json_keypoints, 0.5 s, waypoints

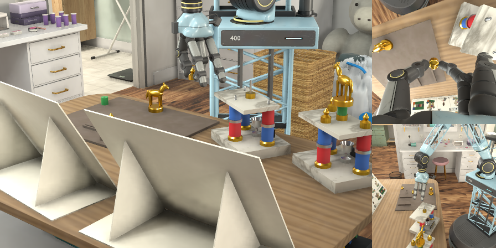R 605 -170 190, 0 0 -100, 78 62 0, 20, tips 0 -23 175, 30 108 170, 0 20 178, -30 101 174. Camera 2351 1 659, -94 -10 -34, -10 99 -2
{"arm": {"points": [604.8, -169.4, 310.4, 589.0, -182.0, 190.4, 620.4, -157.1, 190.4], "thumb": [0.0, -23.4, 175.4], "index": [30.3, 107.8, 170.5], "middle": [0.0, 20.0, 177.6], "ring": [-30.3, 100.7, 173.9]}}

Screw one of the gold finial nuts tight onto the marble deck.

{"arm": {"points": [674.8, -69.7, 342.7, 663.8, -74.8, 222.7, 686.7, -64.0, 222.8], "thumb": [0.0, -9.6, 170.4], "index": [30.3, 108.3, 169.8], "middle": [0.0, -1.0, 169.6], "ring": [-30.3, 94.3, 176.2]}}
